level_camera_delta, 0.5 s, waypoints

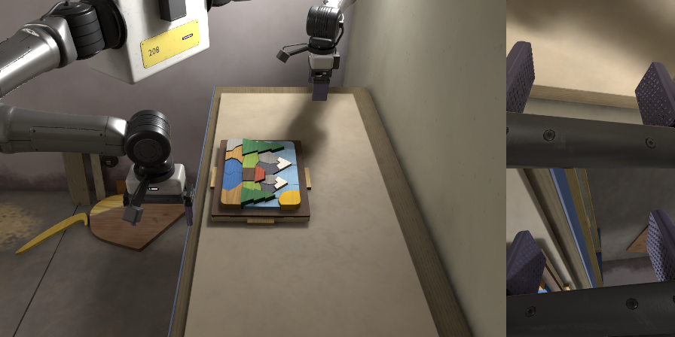R -172 570 599, 0 100 0, -100 0 1, 94. L 171 536 1056, 0 100 0, 2 0 100, 94. Base. Camera 653, 0 61 79, 100 0 0

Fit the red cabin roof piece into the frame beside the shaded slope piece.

R500500500499500501500 L513503524500499500500 B500500500
